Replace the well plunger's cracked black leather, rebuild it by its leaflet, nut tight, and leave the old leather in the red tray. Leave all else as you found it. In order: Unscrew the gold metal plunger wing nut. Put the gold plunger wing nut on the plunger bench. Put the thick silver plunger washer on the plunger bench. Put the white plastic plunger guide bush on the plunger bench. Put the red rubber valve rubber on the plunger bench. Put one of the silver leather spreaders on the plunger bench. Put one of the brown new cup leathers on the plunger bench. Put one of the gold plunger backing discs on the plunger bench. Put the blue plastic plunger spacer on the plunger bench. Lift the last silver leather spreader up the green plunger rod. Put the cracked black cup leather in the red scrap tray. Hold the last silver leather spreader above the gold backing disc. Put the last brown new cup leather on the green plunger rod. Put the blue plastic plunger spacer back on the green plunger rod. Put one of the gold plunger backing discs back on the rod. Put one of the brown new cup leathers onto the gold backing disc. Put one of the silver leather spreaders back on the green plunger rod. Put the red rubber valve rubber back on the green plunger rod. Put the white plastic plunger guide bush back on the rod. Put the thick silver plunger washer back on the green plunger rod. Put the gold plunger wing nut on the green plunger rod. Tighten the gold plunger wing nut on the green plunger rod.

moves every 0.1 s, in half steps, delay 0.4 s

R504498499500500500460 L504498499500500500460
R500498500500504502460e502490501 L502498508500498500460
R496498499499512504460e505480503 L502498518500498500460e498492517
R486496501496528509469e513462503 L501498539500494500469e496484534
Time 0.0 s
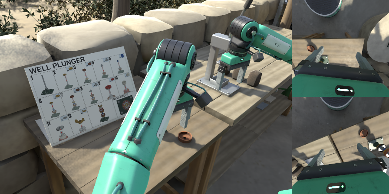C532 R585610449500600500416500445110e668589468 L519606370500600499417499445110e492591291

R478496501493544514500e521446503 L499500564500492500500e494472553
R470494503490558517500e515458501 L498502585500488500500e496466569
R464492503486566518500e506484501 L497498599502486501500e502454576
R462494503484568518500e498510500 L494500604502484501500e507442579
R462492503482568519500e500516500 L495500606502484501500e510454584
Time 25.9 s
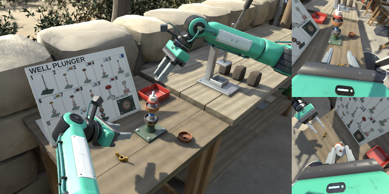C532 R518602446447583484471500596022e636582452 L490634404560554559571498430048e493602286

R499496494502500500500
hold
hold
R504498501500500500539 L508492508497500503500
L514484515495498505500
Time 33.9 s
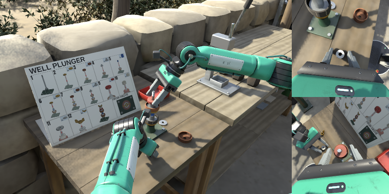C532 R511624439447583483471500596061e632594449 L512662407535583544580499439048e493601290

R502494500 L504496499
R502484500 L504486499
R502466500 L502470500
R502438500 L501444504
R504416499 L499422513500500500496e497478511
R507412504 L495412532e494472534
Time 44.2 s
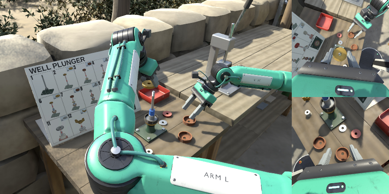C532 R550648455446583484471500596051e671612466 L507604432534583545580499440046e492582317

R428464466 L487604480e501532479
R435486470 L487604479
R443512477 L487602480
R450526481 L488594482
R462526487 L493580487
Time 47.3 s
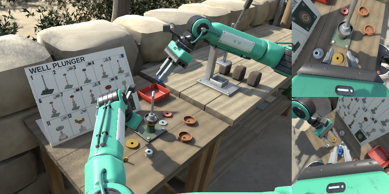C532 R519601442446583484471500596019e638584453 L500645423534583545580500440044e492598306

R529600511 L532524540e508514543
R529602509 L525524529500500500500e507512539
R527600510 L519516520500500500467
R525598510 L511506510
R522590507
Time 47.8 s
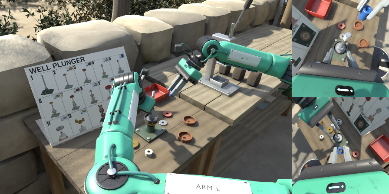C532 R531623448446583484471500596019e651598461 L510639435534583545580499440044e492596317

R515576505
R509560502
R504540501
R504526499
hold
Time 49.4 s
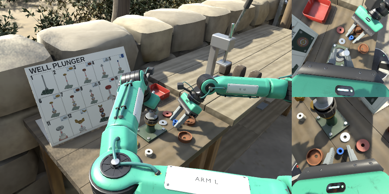C532 R538661451446583483471500596041e660618460 L514637440534583544580499440023e493595322

R499454496 L501406494500502500500e505464513
R492436494499500504539 L495418487
R475434481498500511500 L480448470
R454436472495500515500 L466474451
R445446466494500518500 L448494430
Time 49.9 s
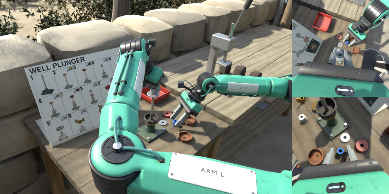C532 R538658451446583483471500596041e660616461 L514611439534583545580499440023e493584324

R445450466494500520500 L439504416
R461464474495500515500 L439506416e492508432
R478478485497500511500 L447504424e496506439
R493488496 L463502447e499500461
L478504468e500506475
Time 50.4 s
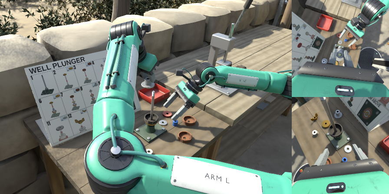C532 R531644447440578482471500596080e655613460 L508599432534583545580500439023e492581316

R502496500 L490498486
hold
hold
hold
hold
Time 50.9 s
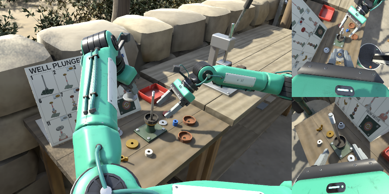C532 R523638442432571479471500596080e652613458 L493601413535583544580499439023e491582301

hold
hold
L504494499
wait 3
R493504496
R480514493
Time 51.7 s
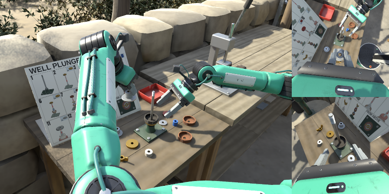C532 R522638442432571479471500596080e651612458 L493601412535583544580499439023e491582300

R466526486
R457532484
R462528487
R475518490
R488506495
hold
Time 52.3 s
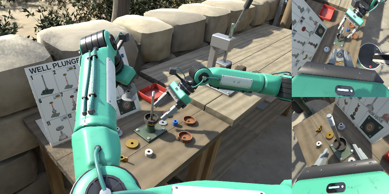C532 R518641441432571479471500596080e647613455 L493601412535583544580499439023e491582300

hold
R504498499500502502461
hold
R504498499500500500500
hold
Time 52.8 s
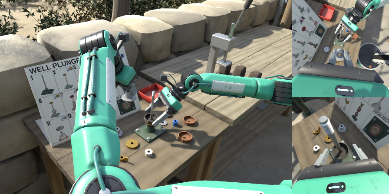C532 R511646439432571479471500596080e641615451 L493601412535583544580499439023e491582300

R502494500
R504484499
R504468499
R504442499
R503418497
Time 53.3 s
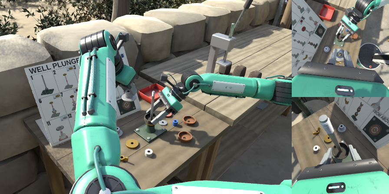C532 R511646439432571480471500596055e641615451 L493601412535583544580499439023e491582300

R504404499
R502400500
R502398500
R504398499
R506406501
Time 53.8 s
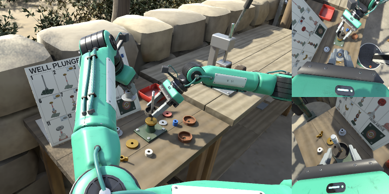C532 R511635439432571480471500596056e641609452 L493601412535583544580499439023e491582300

R508422506500504500500
R514450523500512498500
R522482540501518496500
R532508558501526494500
R540522573501534494500
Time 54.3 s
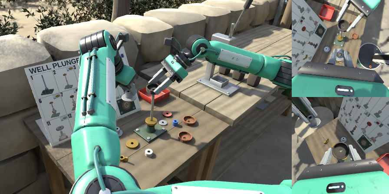C532 R511611439432571480471500596055e639595453 L493601412535583544580499439023e491582300

R544526582501536496500
R544528582501538496500
R544528582501538498500
R541532585502538500500
R536540588502538501500
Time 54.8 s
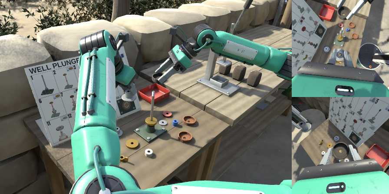C532 R518605451432573493491501600055e644590457 L493601412535583544580499439023e491582301

R530548591503538503500
R518558592501534506500
R505566587502528508500
R489572581503522505500
R474576572503516503500
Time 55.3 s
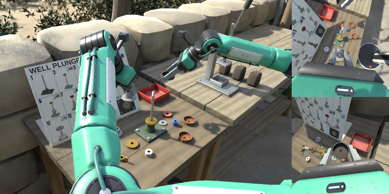C532 R528614474435574517525499597055e654592463 L493601412535583544580499439023e491582300

R466574557
R464566546501504504500
R472548529
R483528516502500501500
R493510506
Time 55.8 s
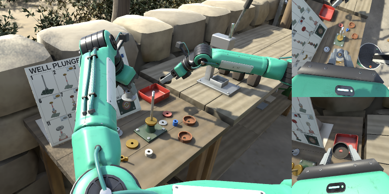C532 R527633497438571533548500588055e652600461 L493601412535583544580499439023e491582300

hold
hold
hold
hold
hold
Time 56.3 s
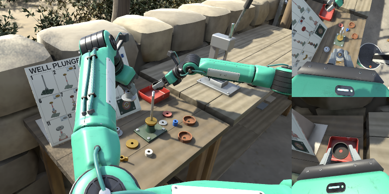C532 R520645505438570535549500587055e642605454 L493601412535583544580499439023e491582300

R503496495
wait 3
R500506502
R495518505
R487534507
R484546512
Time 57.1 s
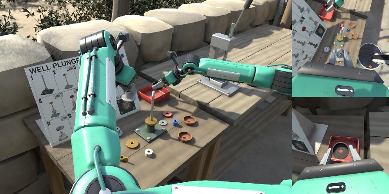C532 R520644504438570535549500587055e642605454 L493601412535583544580499439023e491582300

R488546509
R493538506
R498528500
R504518499500500500514
R505508497500500500512
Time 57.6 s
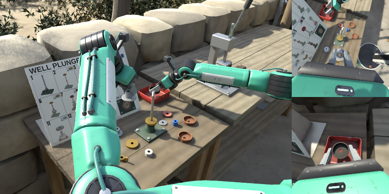C532 R516653507438571535549500587055e636607450 L492601412535583544580499439023e491582300

hold
hold
R506496499
hold
hold
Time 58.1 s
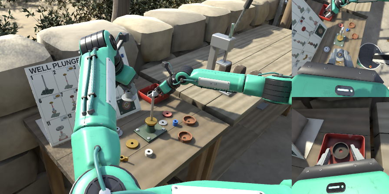C532 R515659507438570535549500587067e632609445 L493601412535583544580499439023e491582300

hold
R505494497
R509486494
R515472492
R527452485
R539436474500498500514
R553434454500492500500
R561444436498488500500
R563464419498486499500
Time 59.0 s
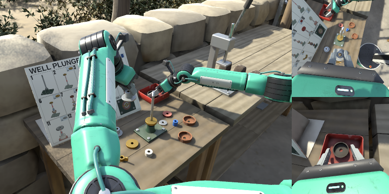C532 R516657507438571535549500587067e634609447 L492601412535583544580499439023e491582300

R556480408498486499500
R546494400500486500500
R539500396500488500500
R534506393498488499500
R532506394498490499500
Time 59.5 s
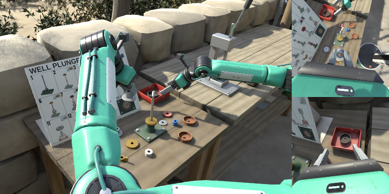C532 R531643491436571530542499591081e656606461 L493601412535583544580499439023e491582300

R530508392498490500500
R530510392500490500500
R528510393500490500500
R526508393500492500500
R526510401498492500500
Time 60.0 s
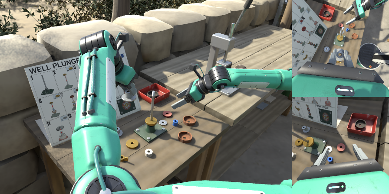C532 R540643464433571523533499595081e668609465 L493601412535583544580499439023e491582300

R523508414498492500500e493514496
R518506438500494500500
R511500462
R506498482
hold
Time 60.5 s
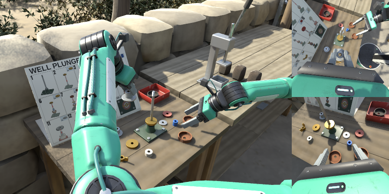C532 R546646437432571518525500597081e669615464 L493601412535583544580499439023e491582300

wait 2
R504498499
R504500499
R502506500
R498516500
R496530501
R494542501498498500500
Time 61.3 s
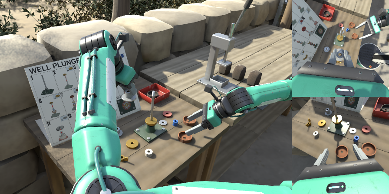C532 R548647430431571517523500597081e668617463 L493601412535583544580499439023e491583301

R496544501
R498538500
R498528499
R500520498
R500508500
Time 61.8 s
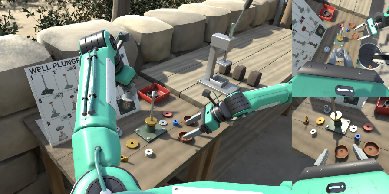C532 R547653431431571516523500597081e668620462 L493601412535583544580499439023e491583301

hold
hold
R504498499500500502461
Re499492502
hold
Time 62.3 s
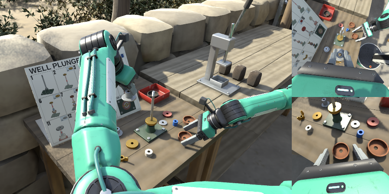C532 R546661431431571515522500597081e668625460 L493601412535583544580499439023e491583301

hold
R502496500
R502484500
R502468500
R500442500500496500500
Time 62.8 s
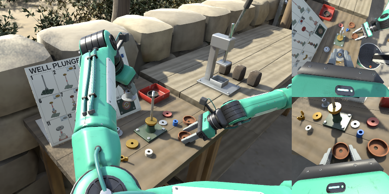C532 R546661431431570516522500597055e668624461 L493601412535583544580499439023e491583301

R494420499500492498500
R484402502501482496500
R474396502501472496500
R468392504500466498500
R466392506500466498500
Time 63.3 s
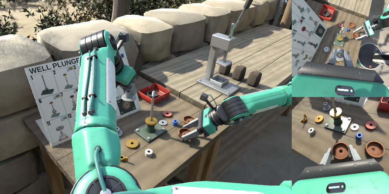C532 R546654431430570515521501598055e667620462 L493601412535583544580499439023e491583301

R465394506498466500500
R460396505499466502500
R451406510499468504500
R440418514499472506500
R429446519501484504500
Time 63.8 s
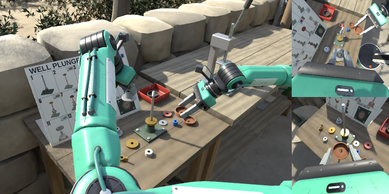C532 R538628432431573498497500600055e662602465 L493601412535583544580499439023e491583301

R425472522500494502500
R434498518500498502500
R454514515
R478524510
R495524503
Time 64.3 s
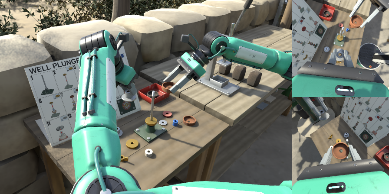C532 R523605435432571479472501596055e648592460 L493601412535583544580499439023e491583301

R502516500
hold
hold
hold
R501504498
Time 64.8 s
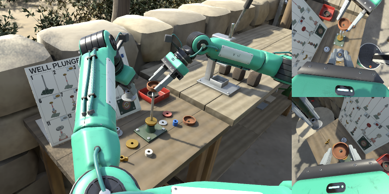C532 R512609439432570479471501596055e639593454 L493601412535583544580499439023e491583301

R500512498
R502526500
R502538500
R504558499
R504576499
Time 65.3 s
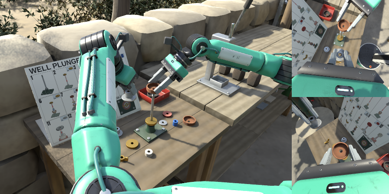C532 R511611438432570479471500596055e639593454 L493601412535583544580499439023e491583301

R504586499
R504586499
R504582499
R504572501
R504552499
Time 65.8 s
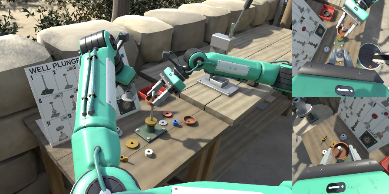C532 R511626438432570479471500596055e640601454 L493601412535583544580499439023e491583301

R504532499500500500526
R504514499
hold
R502496500
hold
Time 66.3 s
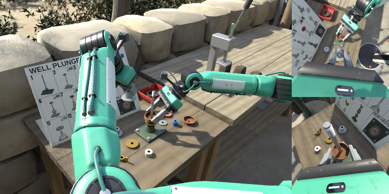C532 R511644439432570479471500596055e641612452 L493601412535583544580499439023e491583301

L510498506
L519498518
L532498538
R506496501 L544500553
R513492501 L555502567e504494559
R522484505 L563502573e507488570
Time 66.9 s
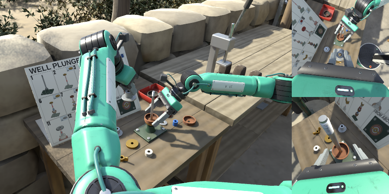C532 R511646439432570479471500596081e641613452 L493601413535583544580499439023e491583301

R538472511 L563500573
R556466517502500500500 L557502566
R572472526502500493500 L543510549
R582486532503500487500 L528520530
R583500538506500480500 L513524513
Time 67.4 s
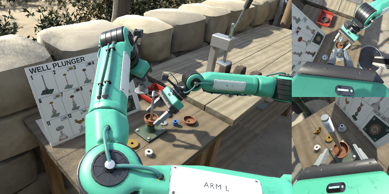C532 R513645439432570479471500596081e643612453 L504602427535583544579499439023e492581314

R579514539505500478461 L507520504
R561528533504498481500 L504510499
R542536521503498487500
R523534509502500493500
R511526502
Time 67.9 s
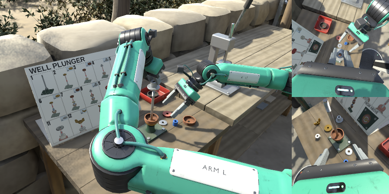C532 R531640447438576482471500596081e657608462 L513606439534583544580499439023e493582324

R504512499
hold
R502498500
hold
hold
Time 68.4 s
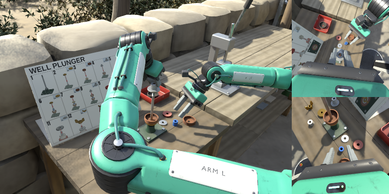C532 R540647452446583483471500596042e663609464 L514608439535583544580499439023e493583324

hold
hold
R504498501
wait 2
R502498500
hold
R500504498 L504502499
R495514495 L504508501
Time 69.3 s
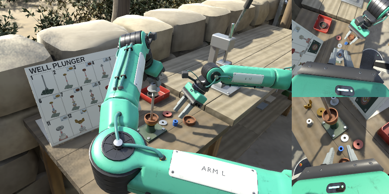C532 R541649452446583483471500596042e663609464 L513608439535583544580499439023e493583324

R492528494 L504516501
R490542494 L504526501
R493544496 L502542500
R495536497 L502564500
R500520498500500500468 L504580499e500530498
R501508498 L504586499
L502586500500498500500
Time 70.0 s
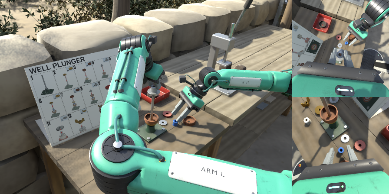C532 R538655451446583483471500596042e661612462 L514612440535583544580499439023e493585324

L502582500
L502566500
L502542500
L502522500500500502521
hold
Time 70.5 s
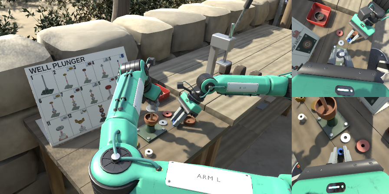C532 R537660451447583483471501596020e660615461 L514630440535583544579499439023e493593322

hold
hold
R502492500
R502480500
R502458500
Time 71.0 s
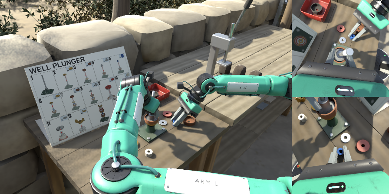C532 R538660451447583483471501596019e660614461 L514643440534583545580500440033e493598322

R500432498
R495412495 L501494496
R485400489 L495488489
R478394487 L486478475
R474392486 L474468461e493484473
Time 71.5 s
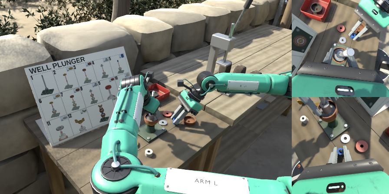C532 R537656451446583483471501596019e660613462 L514643440534583545580499440044e493598322

R474394486 L463470449e493484461
R473394484 L457482442e494492456
R467400483 L453502439e496504450
R458406479 L450522438e498510449
R449426475 L455538443500500500524e500514457
